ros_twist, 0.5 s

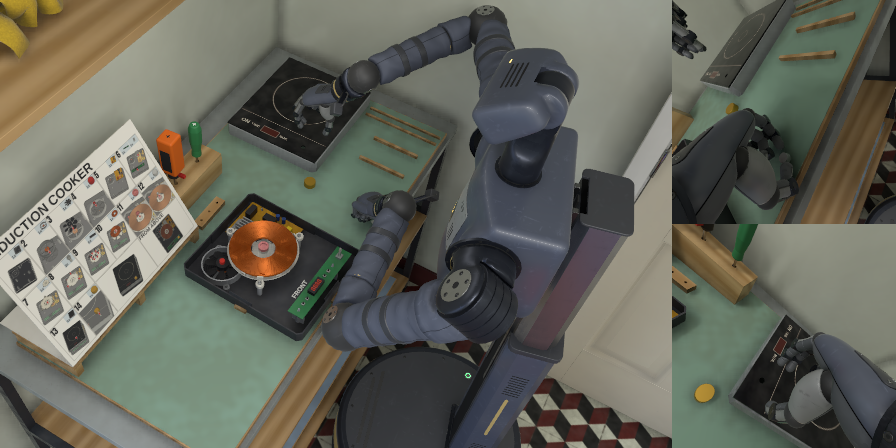R 493 -362 964, 0 0 -100, 98 -18 0, 49, tips 15 14 124, 24 79 125, 6 79 125, -10 41 65, -22 40 59. L 292 -213 833, 0 0 -100, -65 76 0, 9, tips 17 -29 106, 18 -64 108, 6 -43 75, -10 -40 66, -22 -39 60. Base. Camera 209 910 2253, 9 -61 -79, -96 -25 8

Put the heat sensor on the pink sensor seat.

right_twist: {linear: {x: 0.000, y: 0.000, z: 0.000}, angular: {x: 0.00, y: 0.00, z: 0.00}}
right_gripper: {position: 0.049}
right_thumb: {thumb_x: 0.000, thumb_y: 0.000, thumb_z: 0.000}
right_index: {index_x: 0.000, index_y: 0.000, index_z: 0.000}
right_middle: {middle_x: 0.000, middle_y: 0.000, middle_z: 0.000}
right_ring: {ring_x: 0.000, ring_y: 0.000, ring_z: 0.000}
right_little: {little_x: 0.000, little_y: 0.000, little_z: 0.000}
left_twist: {linear: {x: 0.000, y: 0.000, z: 0.000}, angular: {x: 0.00, y: 0.00, z: 0.00}}
left_gripper: {position: 0.000}
left_thumb: {thumb_x: 0.000, thumb_y: -0.005, thumb_z: -0.001}
left_index: {index_x: 0.001, index_y: 0.011, index_z: 0.000}
left_middle: {middle_x: 0.000, middle_y: 0.000, middle_z: 0.000}
left_ring: {ring_x: 0.000, ring_y: 0.000, ring_z: 0.000}
left_little: {little_x: 0.000, little_y: 0.000, little_z: 0.000}
cmd_vel: {linear: {x: 0.000, y: 0.000}, angular: {z: 0.000}}
